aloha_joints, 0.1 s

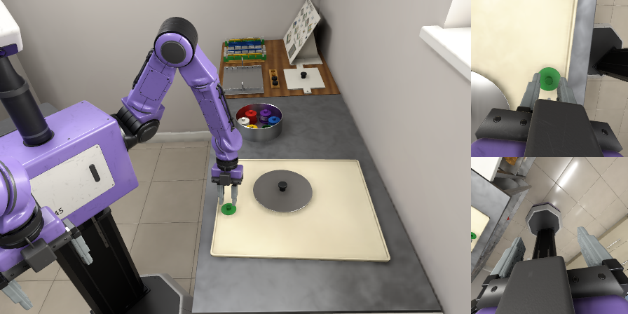R joints 148 39 64 106 97 115 -160, 401 -137 369, 0 0 -100, 0 -100 0, 94. L joints 154 13 -38 141 71 -31 -150, 294 365 57, 16 -24 -96, -85 -53 0, 32. Torso joints 781. Base. Camera 840 -132 857, -54 54 -64, 74 67 -6
[2.686, 0.219, -0.669, 2.461, 1.236, -0.542, -2.620, 0.34, 2.589, 0.683, 1.125, 1.852, 1.692, 2.004, -2.792, 1.00, 0.781, 0.000, 0.000, 0.000]

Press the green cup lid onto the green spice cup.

[2.652, 0.312, -0.647, 2.440, 1.261, -0.460, -2.719, 0.34, 2.588, 0.681, 1.125, 1.850, 1.693, 2.004, -2.791, 1.00, 0.781, 0.000, 0.000, 0.000]
